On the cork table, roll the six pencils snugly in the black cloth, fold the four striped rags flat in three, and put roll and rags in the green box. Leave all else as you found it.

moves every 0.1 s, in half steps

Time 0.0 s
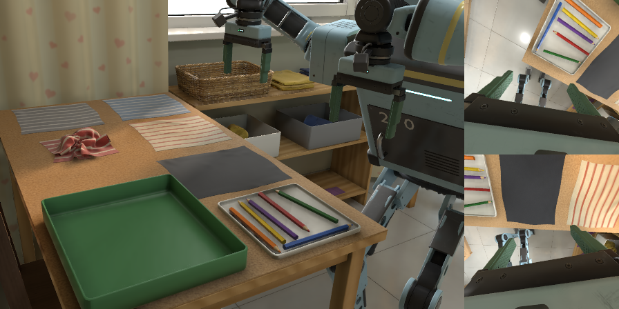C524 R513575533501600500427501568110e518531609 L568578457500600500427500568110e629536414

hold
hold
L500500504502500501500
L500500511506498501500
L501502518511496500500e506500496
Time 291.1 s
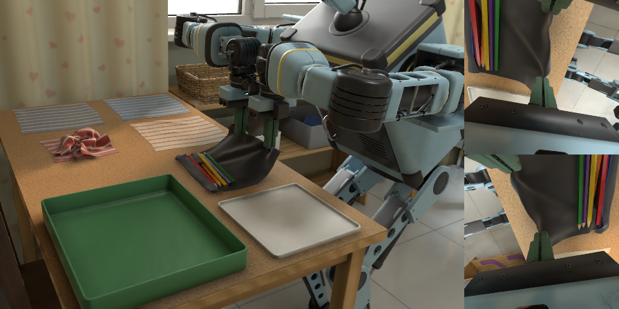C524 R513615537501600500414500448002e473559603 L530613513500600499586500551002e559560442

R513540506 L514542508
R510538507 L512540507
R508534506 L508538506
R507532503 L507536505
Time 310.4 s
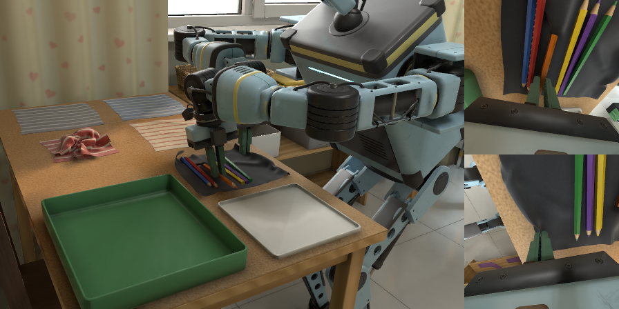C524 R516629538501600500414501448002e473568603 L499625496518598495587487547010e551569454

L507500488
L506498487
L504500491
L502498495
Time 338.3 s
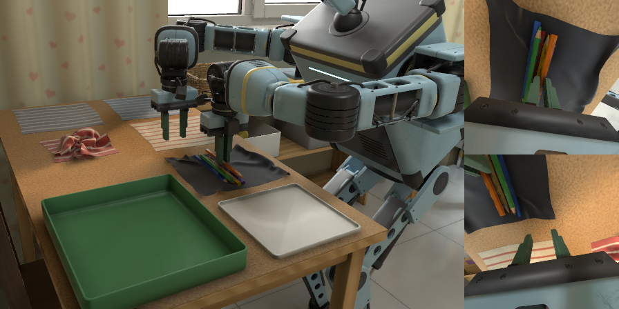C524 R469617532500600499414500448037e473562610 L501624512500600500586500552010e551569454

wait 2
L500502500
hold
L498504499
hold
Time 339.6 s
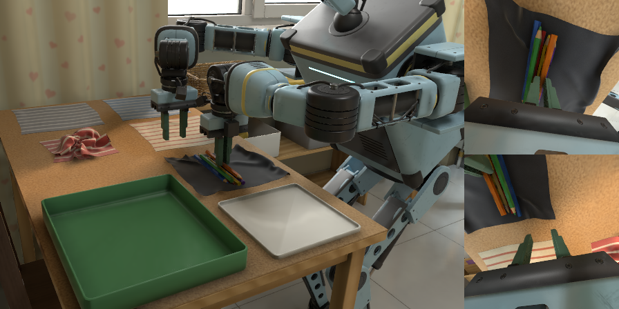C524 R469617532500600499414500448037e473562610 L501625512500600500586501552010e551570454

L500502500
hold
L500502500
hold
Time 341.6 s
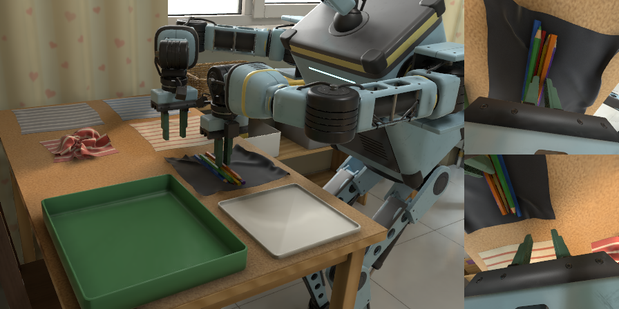C524 R469617532500600499414500448037e473562610 L501626512500600500586500552013e551570454

L500494500
L500488500
L500486500
L500484500
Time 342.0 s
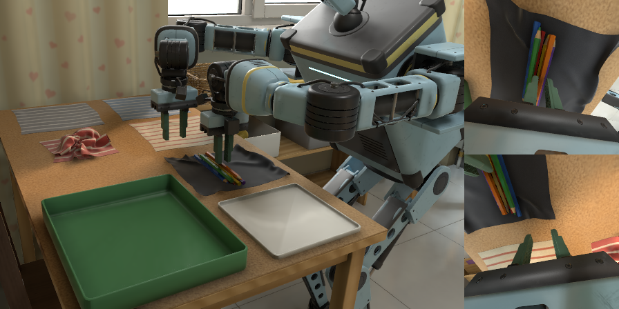C524 R469617532500600499414500448037e473562610 L501623512499600500586501551016e551569454

L500486500
L499492497
L498496490
R502502495 L494498478500498500507
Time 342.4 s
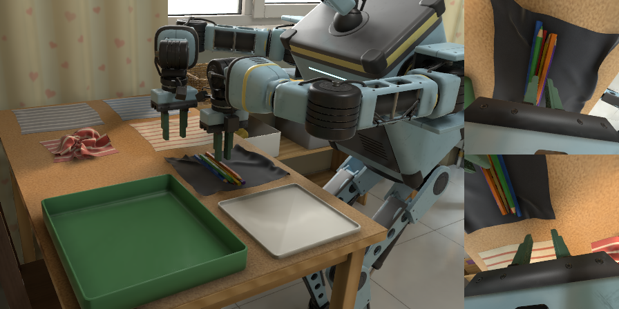C524 R469618532500600499414500448037e473562610 L500621510500600500586501551016e551568453

R506504485 L491500466
R512506473 L489500456500500500508
R520508459 L486500448
R525512448 L484500447500500500505
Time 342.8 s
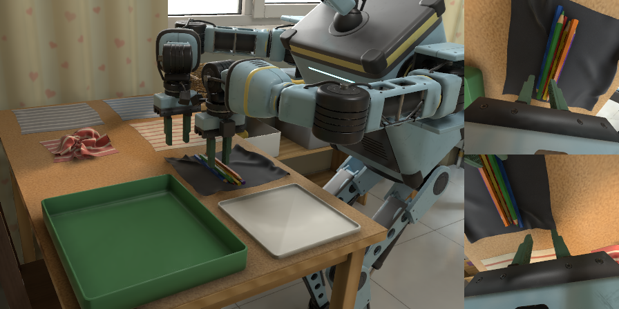C524 R471619527500600499414500448037e473563604 L498621502499600500586501551029e554568449

R527514444 L484502447
R523514451 L482502455
R516514463 L483500464
R510514478 L484502476
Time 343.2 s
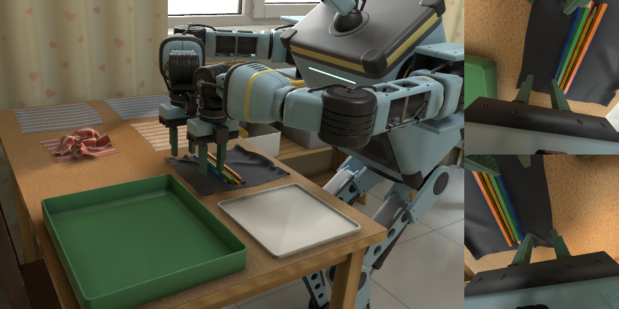C524 R476622516500600499414500448037e473565594 L494621491500600500586501552034e556568446

R504512491e501500492 L485506485
R501510498e500498500 L486508492498500499503
R500508500 L487508494
R500506500 L491508496500500500500
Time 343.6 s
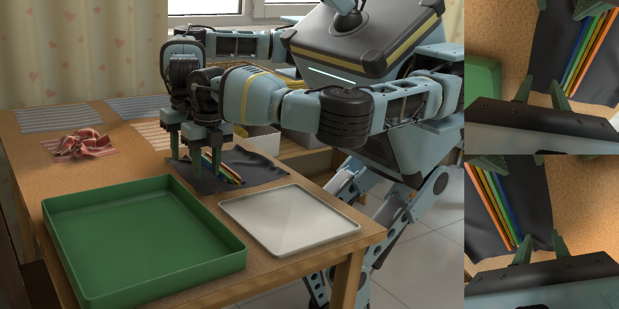C524 R477624515500600499414500448037e473565593 L491623489500600499586500552037e555569447

R500502500
hold
hold
R498508499 L499508497e500496500
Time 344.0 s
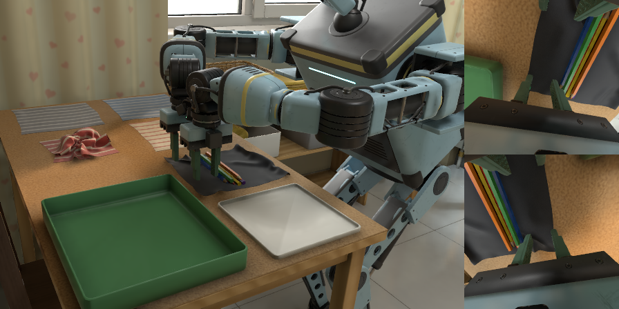C524 R477624515500600499414500448037e473565593 L491623489500600499586500552037e555570447

R499516497 L495514496
R499516497501500498500 L495516498
R498514499 L496516498
R498512499 L496512498
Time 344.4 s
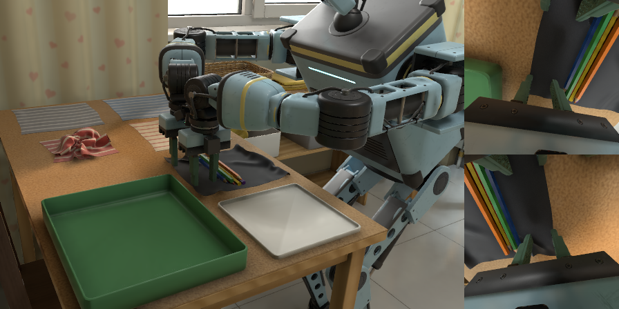C524 R476628515501600500414500448037e473567592 L490627488500600499586500552037e555570448

R498510499 L496508498
R498506499 L498506499
R498504499 L498504499501500498500
R500502500
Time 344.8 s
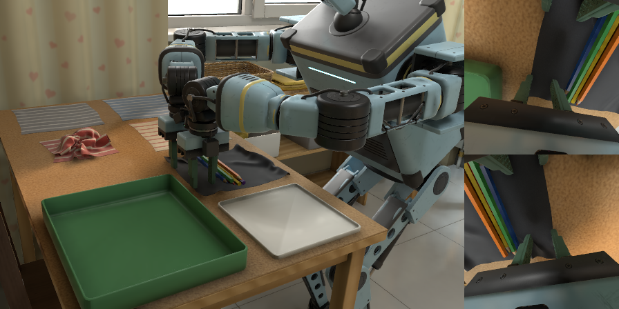C524 R476629514501600500414501448037e473568592 L489628488500600500586500552037e555571448

hold
hold
L500502500
R500506500 L500506500
R500510500 L500510500
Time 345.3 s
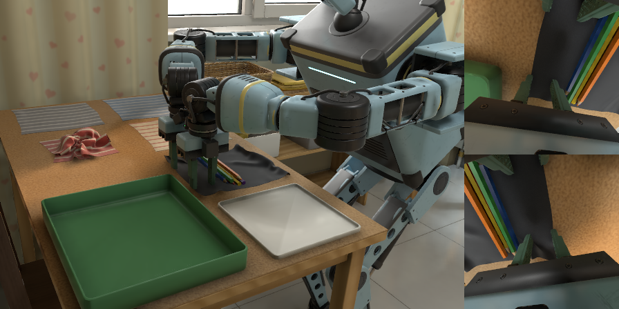C524 R476630515501600499414500448037e473568592 L489629488501600500586500552037e554571448

R500510500 L500510500
R500510500500500500497 L500510500
R500508500500500500496
hold
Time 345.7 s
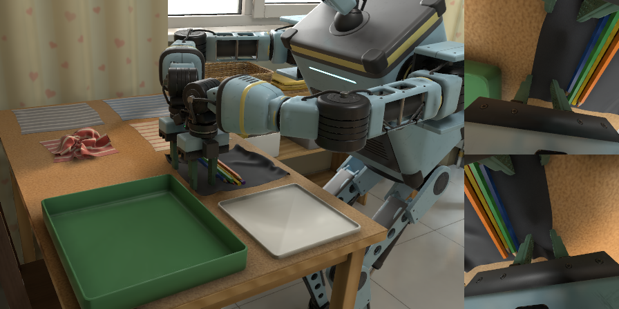C524 R476630515501600500414501448034e473569592 L489629488500600500586500552037e555572448

R498508499500500500503 L500508500
hold
hold
R498506499
hold
L500506500
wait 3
L500508500500500500500
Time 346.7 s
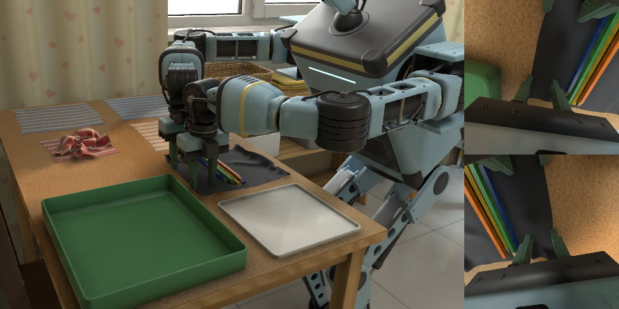C524 R476630514501600500414501448037e473569592 L489629488500600500586500552037e555572448

R500508500
L500508500500502500500
hold
L500508500500500500500
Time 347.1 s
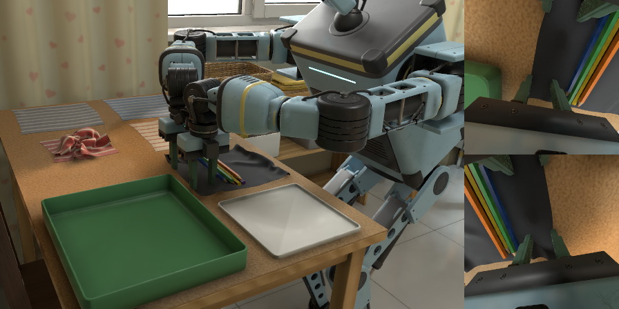C524 R476630514501600500414501448037e473569592 L489629488499600499586501551037e555572448

hold
R498506499
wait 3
L500508500501500498500
R500508500
hold
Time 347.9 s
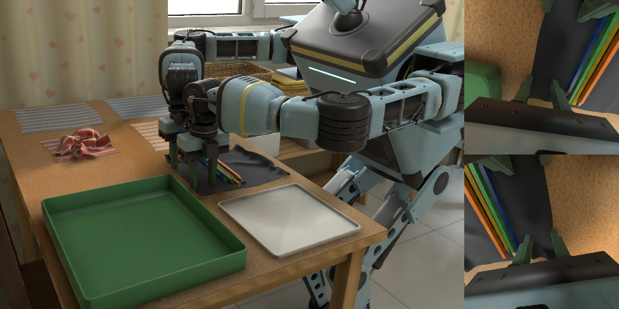C524 R476630514501600500414501448037e473569592 L489629488499600500586501551037e555572448

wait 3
R498506499
hold
hold
R500506500500500500496 L500508500501500498496
R500508500
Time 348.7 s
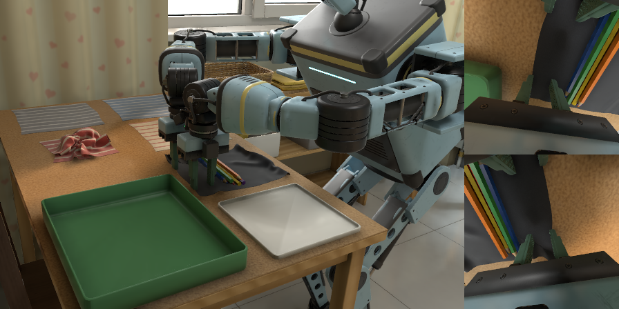C524 R476630514501600500414501448033e473569592 L489629488500600500586501552033e555572448

R498508499500500500497 L502508501501500498497
hold
R497506501500500500497 L502508501501500498497
hold
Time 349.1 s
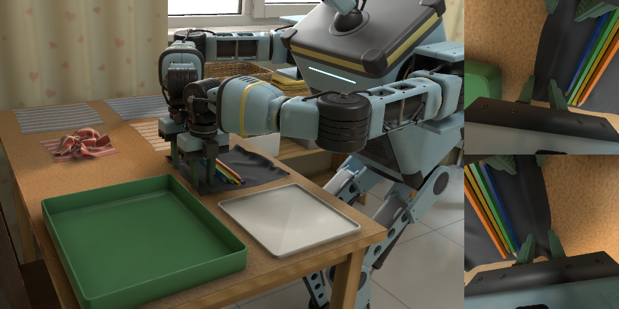C524 R476630514501600500414501448028e473569592 L489629488499600500586501552028e555572448

R499508502
hold
R498508499500500500495 L502508501499500497495
R498506499
hold
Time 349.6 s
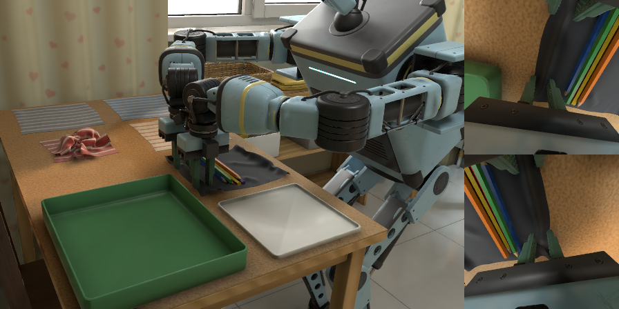C524 R476630514501600500414501448023e474569592 L489629488500600499586501552024e555572448

R497508501
R497508501500500500495 L502510501501502498495
hold
R498506499 L502508501501500498500
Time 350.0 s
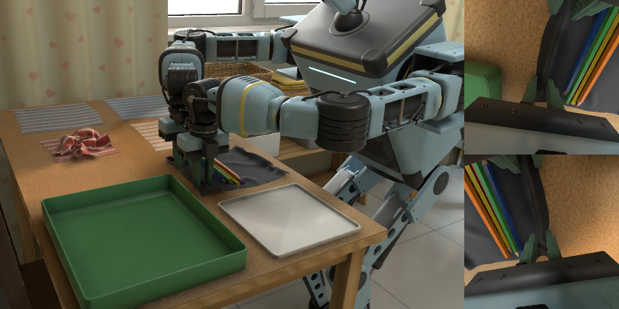C524 R476630515501600500415501448019e474569592 L489629488500600499586501551019e555572448

hold
R498508499500500500495 L502508501501500498495
hold
hold
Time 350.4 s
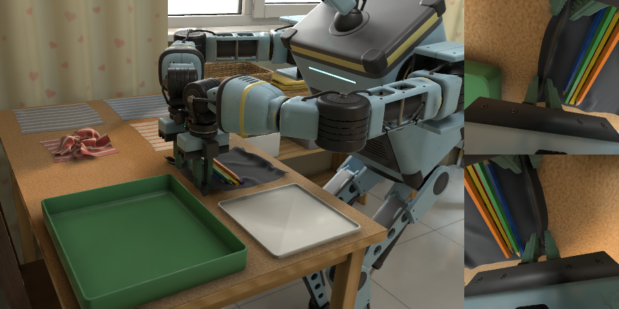C524 R476630514501600500415501448014e474569592 L489629488500600500586501551015e555572448

R497506501
R497506501500500500495 L500508500501500498495
hold
R498508499
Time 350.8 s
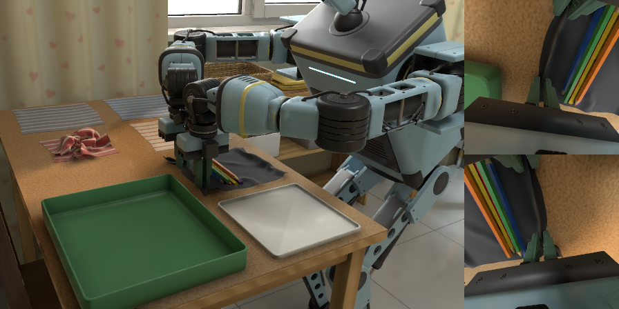C524 R476630515501600500415501448009e474569592 L489629488500600500586500551009e555572448

hold
R498508499500502500497 L503508499501500498497
hold
R497508501500500500504 L501508498498500499504
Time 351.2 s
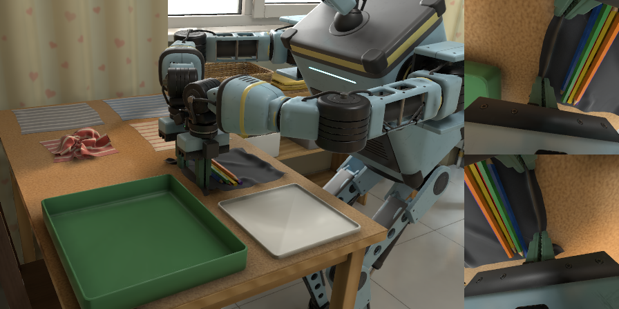C524 R476630514501600500414501449004e474569592 L489629488500600500586500551004e555572448

hold
R497506501500500500495 L499510497500500500495
L499508497
R498508499
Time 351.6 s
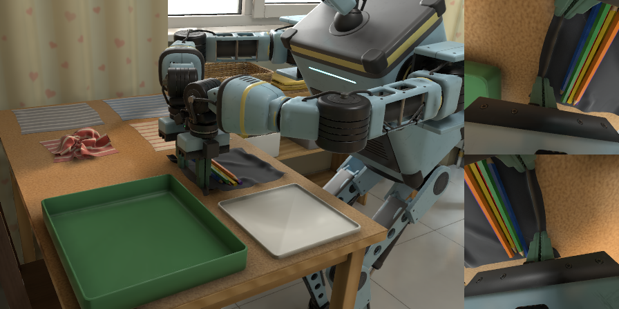C524 R476630515501600500414501448002e474569592 L490629488499600500586500551002e555572448

hold
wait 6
R497502501 L501504498
R499498502 L501498498499500497500
R500492500497500501500 L501492498
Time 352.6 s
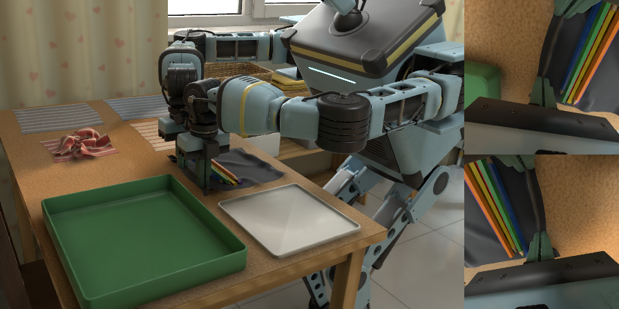C524 R476630515501600500414501448002e473569592 L490629488500600500586500551002e555572448

R502488501 L502486501
R503486503498500504500 L504484502499500502500
R503486503498500505500 L505482502498500504500
R505484504497500507500 L505482502498500505500
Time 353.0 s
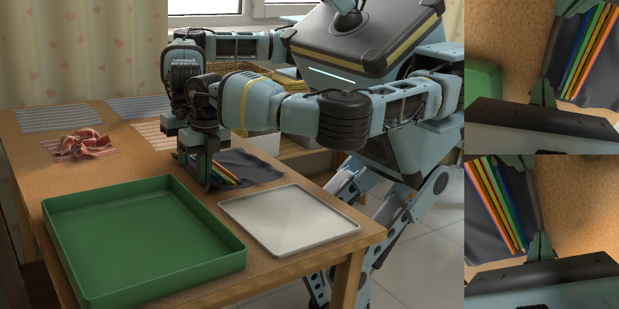C524 R477627515499600498414498448002e473567593 L490626489499600499586501551002e555570448

R507484505497500507500 L507482503495500507500
R507486505497500507500 L509482504494500508500
R508488506494500508500 L511484505494500508500
R510490507494500508500 L512488507494500508500
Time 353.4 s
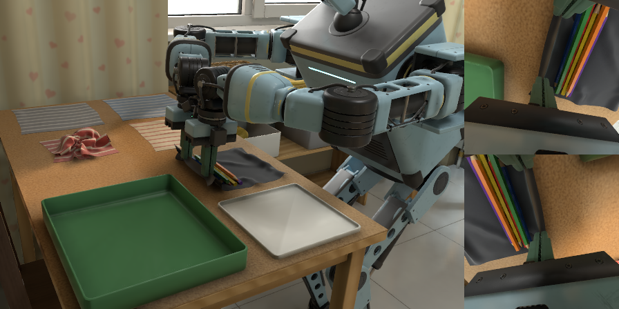C524 R478624516493600495415491448002e473566596 L492622490493600496586508551002e557568445

R512490507493500510500 L514488508493498510500
R514492508493500512500 L516490509493498512500
R514494508493500512500 L518492510493500512500
R513496510494500515500 L518494510492502514500
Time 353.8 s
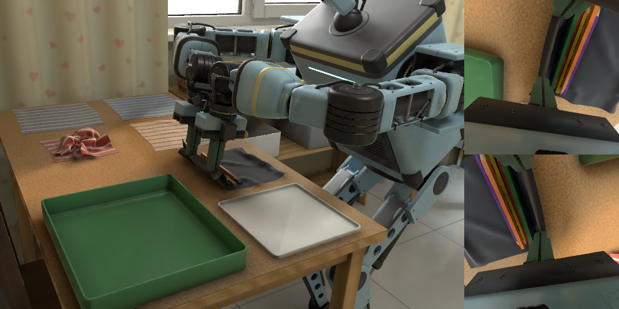C524 R481622518485598489416481449002e473564599 L496620492485598490584518551002e558566443

R513496510493500516500 L518496510491500516500
R516498509491500516500 L519500511491500516500e504488495
R516502509491500516500e499494513 L519504511489500515500
R514506508490502518500 L516504509488500517500
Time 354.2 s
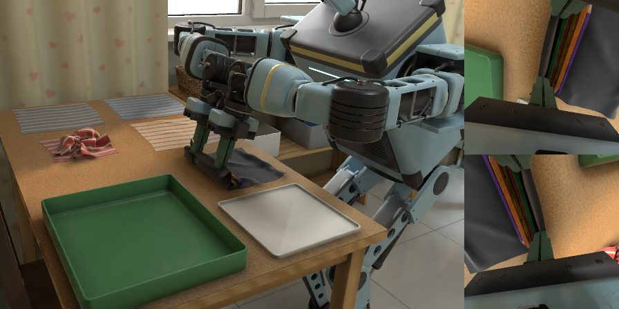C524 R484622520473595483419468451002e473564602 L499619494473595484581531549002e560564442

R512504507488502517500 L514506508490500518500
R508506506490500518500 L513506506490500518500
R505506504490500518500 L509508504488500517500
R505506504490500518500 L507508503488500517500
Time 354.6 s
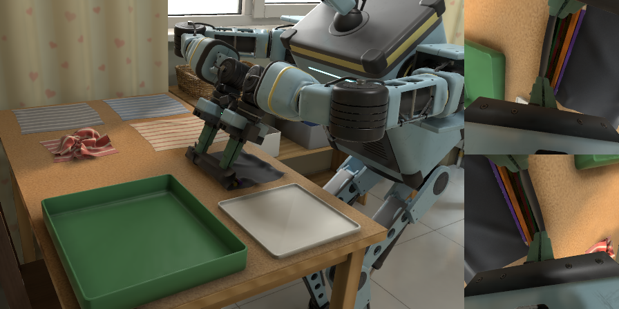C524 R486623521462590476423455454002e473565603 L502620496463590477577544546002e560564442

R503504503491500516500 L505508502491500516500
R502504501493500512500 L504506502493500512500
R502504501495500511500 L504506502493500510500
R501504503496500509500 L504504502494500508500
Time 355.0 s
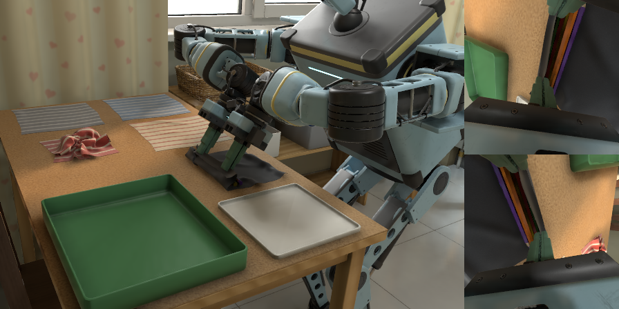C524 R487624521453583470428445457002e473567602 L503622496453584472572555543002e559565443

R502502501495502507500 L502504501495500507500
hold
hold
hold
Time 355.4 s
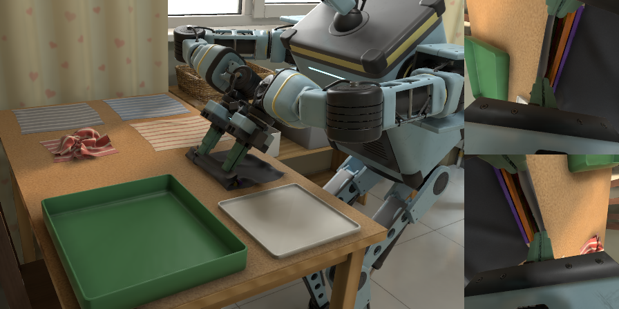C524 R487624521450581469430441459002e473567602 L503623497450581470570558541002e558566443

R497498501502500501510 L499498497500500500510
R496496500503500499508 L497494497500498500508
R496494498 L496494498
R497494497501500498504 L498496499501500498504
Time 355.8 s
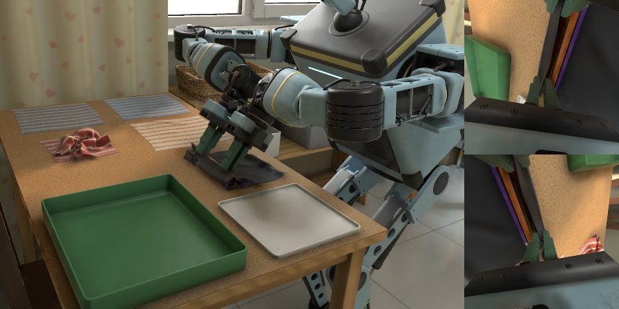C524 R487623521450581470430442458010e473567602 L503622496450581469569558542010e558565443

R499496497502500496500 L498498499
R500498500502498496503 L498498499502500496506
R500498500502500495500 L500498500504500495500
R500498500504500491503e500486500 L500498500505500493503
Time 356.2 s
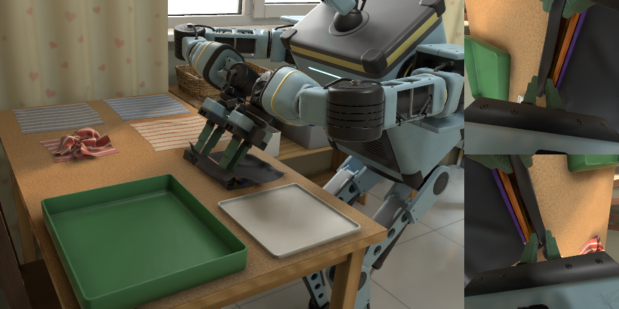C524 R486623521453583471429445457017e473566603 L503621496452583471571556543017e559565443

R501500498508500486500e500488500 L500500500507500488500
R502500501512500483503 L500500500510500482504
R502500501511498481500 L502500501511500481500
R502500501511498479504 L504502502514500478503
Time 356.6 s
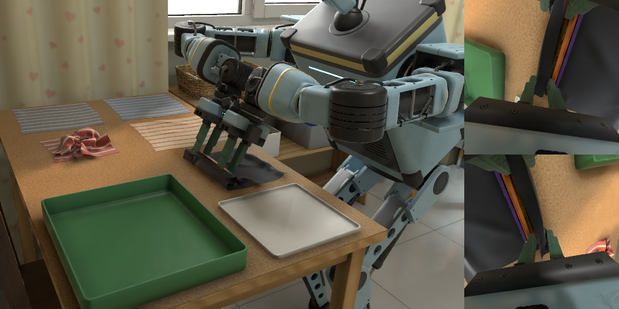C524 R487622521463590477423457454023e473564603 L503621496462590476577545546024e559565442

R502500501514500478500 L501500503514500478500
R502500501514500478504 L502500501514500478504
R501500503511500481500 L502500501511500481500
R501500503510500482505 L502500501510500482506
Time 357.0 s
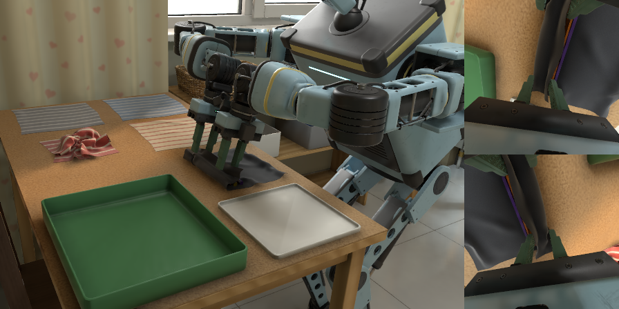C524 R487622521478597486417474450031e473564602 L503621496477596486582527550031e560566442

R504500502509500484500 L503500503509500484500
R504502502508500486507 L504500502508500486507e497498503
R505502502507500488500e500496496 L505502502508500486500
R505502502507498488507 L505504504507500488506
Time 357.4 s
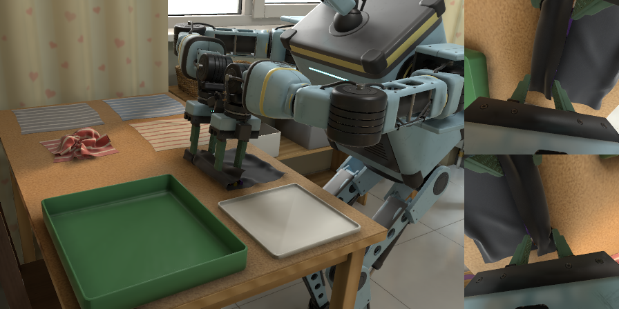C524 R488623522489599492415486449043e473564601 L504621497488599492585514551044e559566442

R505502502507498488500 L507504505507500490500
R505506504507500490500 L507504503507500490500
R504504502505500493500 L504502502505500493500
R504502502 L502502501502500495500
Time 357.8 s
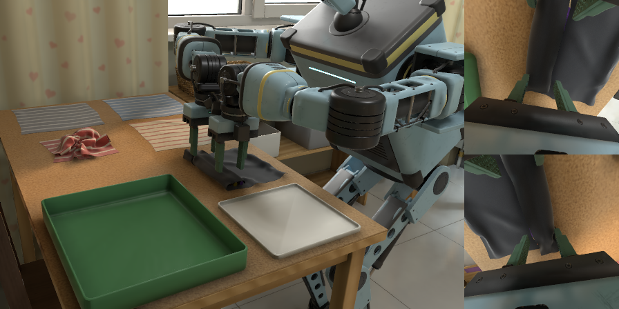C524 R489623522496600497415495448050e473564599 L505622498495600497586506552050e559568442

R502500501501500498500
R499500502501500498503 L500500500500500500503
hold
hold
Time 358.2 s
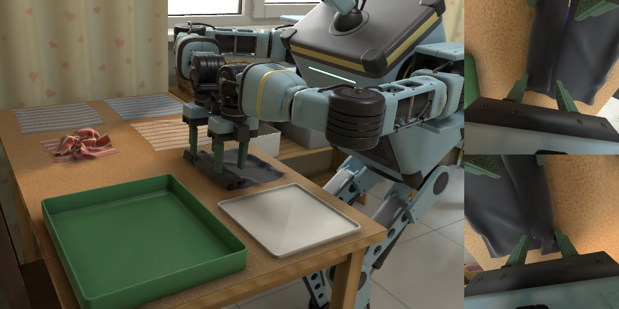C524 R489623522497600497415496448053e473564599 L505622498496600497586505551053e559568443

hold
hold
hold
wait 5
R507496503501500498496 L507496505501500498497
